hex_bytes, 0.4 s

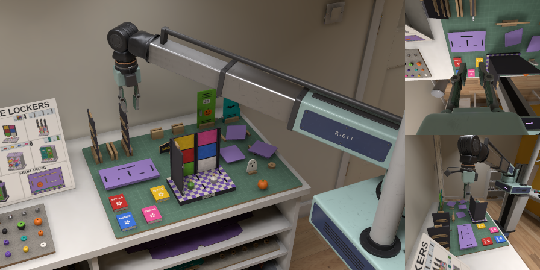R -213 816 1341, 2 100 0, 92 -1 39, 25. Base. Camera 1095, 1 57 82, 100 -1 0

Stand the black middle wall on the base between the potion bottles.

BE552A8CE800800800BD5800800800
